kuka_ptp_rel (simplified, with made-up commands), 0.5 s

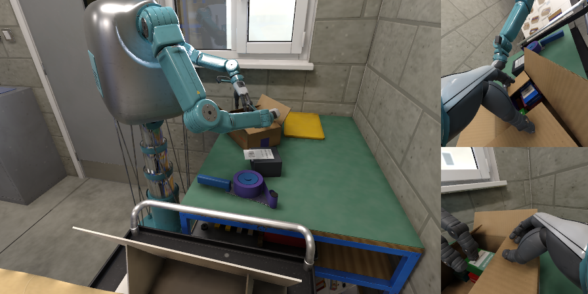R joints 5 32 -15 82 98 -26 -14, 488 -229 951, 23 77 -59, 97 -16 17, 29, tips 18 25 124, 21 69 125, 4 69 125. L joints 60 1 -81 58 97 -49 -59, 425 -126 978, -2 -16 -99, 14 98 -16, 96, tips 15 12 123, 21 -103 125, 4 -106 126. Torso joints 472. Base. Camera -238 -1043 1409, 44 75 -49, 86 -52 -3

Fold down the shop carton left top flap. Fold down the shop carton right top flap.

R: PTP_REL {A1 0.98, A2 -3.85, A3 3.34, A4 -5.79, A5 5.77, A6 -5.34, A7 -12.12}
R: GRIP(30.2)
R: SET_thumb({thumb_x -1.4, thumb_y -0.6, thumb_z -0.4})
L: PTP_REL {A1 -0.44, A2 -10.32, A3 -3.84, A4 -14.84, A5 -4.48, A6 -0.63, A7 -0.14}
L: GRIP(95.8)
L: SET_thumb({thumb_x 0.8, thumb_y -1.1, thumb_z 0.4})
